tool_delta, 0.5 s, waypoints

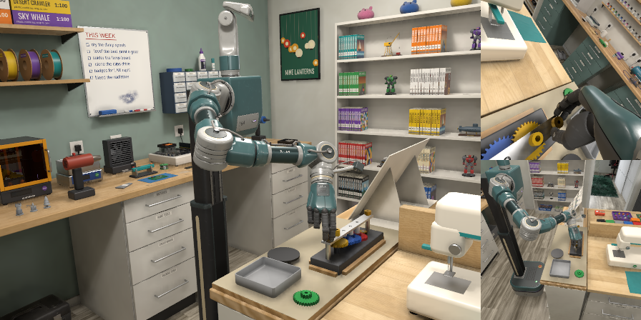R 218 433 1039, 0 100 1, -17 1 -98, 19, tips 15 29 124, 23 63 125, 6 63 125, -9 40 66, -21 39 60. Base. Camera 550, -1 20 98, 100 5 0

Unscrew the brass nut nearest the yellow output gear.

R500500501500500476481t502522493i499490497m499490496r500500494l501500495 B500500500
